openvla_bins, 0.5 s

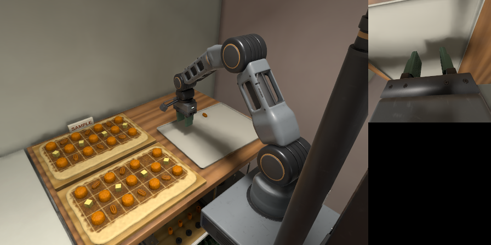R 3 -9 1087, -1 83 55, -65 -42 63, 43. Base. Camera 670, 1 -83 -56

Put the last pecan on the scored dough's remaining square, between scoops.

183 89 194 127 151 143 116 128 128 128
